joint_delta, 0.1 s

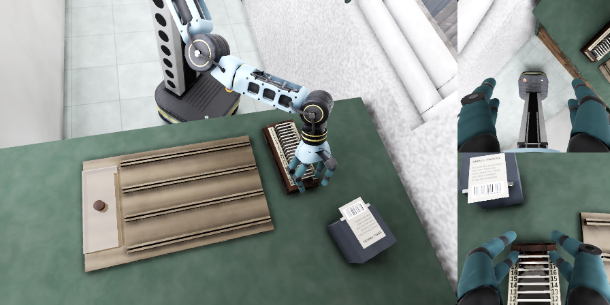R joints 51 27 -26 55 14 -73 136, 685 -430 75, 44 -36 -82, -65 -76 -2, 52, tips 19 -34 131, 19 34 131, -19 32 131, -19 -32 131. L joints 120 6 -99 65 -61 98 -32, 494 -4 335, 0 0 -100, 0 -100 0, 112, tips 19 66 131, 19 -66 131, -19 -66 131, -19 66 131. Torso joints 679. Base. Camera 556 -771 759, -14 38 -92, 84 54 10

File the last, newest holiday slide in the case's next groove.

R504495494490493502500505t500498500i500503500m500503500r500498500 B500500500
